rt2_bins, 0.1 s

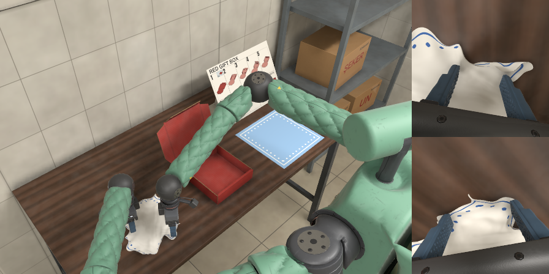R 598 298 22, 0 0 -100, -80 60 0, 82. L 709 413 27, 0 0 -100, 95 -30 0, 58. Base. Camera -81 777 1214, 53 -51 -68, -70 -72 0

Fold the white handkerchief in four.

0 128 128 125 128 128 128 64 128 131 126 128 128 128 120 128 128 128
